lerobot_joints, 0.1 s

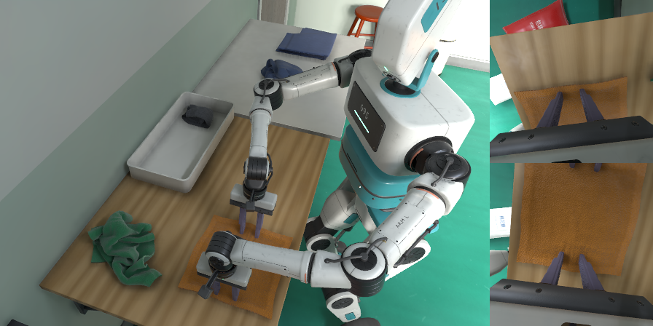R joints 76 3 -93 78 -104 78 14, 456 69 796, 5 9 -99, 88 -48 0, 38. L joints 79 36 -91 66 -90 79 -90, 558 257 796, -4 -8 -100, 88 -48 0, 42. Torso joints 339. Base. Camera 623 746 1788, -15 -70 -70, -98 18 3
{"right_j1.pos": 76.2, "right_j2.pos": 3.1, "right_j3.pos": -92.5, "right_j4.pos": 77.6, "right_j5.pos": -104.4, "right_j6.pos": 78.3, "right_j7.pos": 14.4, "right_grip.pos": 29, "left_j1.pos": 78.6, "left_j2.pos": 36.4, "left_j3.pos": -91.2, "left_j4.pos": 65.8, "left_j5.pos": -89.7, "left_j6.pos": 78.9, "left_j7.pos": -89.6, "left_grip.pos": 33, "t1.pos": 339.1, "forward.pos": 0.0, "left.pos": 0.0, "turn_left.pos": 0.0}

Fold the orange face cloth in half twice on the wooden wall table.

{"right_j1.pos": 75.9, "right_j2.pos": 3.1, "right_j3.pos": -92.8, "right_j4.pos": 77.3, "right_j5.pos": -104.5, "right_j6.pos": 77.9, "right_j7.pos": 14.1, "right_grip.pos": 28, "left_j1.pos": 78.1, "left_j2.pos": 36.0, "left_j3.pos": -91.2, "left_j4.pos": 65.0, "left_j5.pos": -89.3, "left_j6.pos": 78.6, "left_j7.pos": -90.2, "left_grip.pos": 28, "t1.pos": 338.1, "forward.pos": 0.0, "left.pos": 0.0, "turn_left.pos": 0.0}
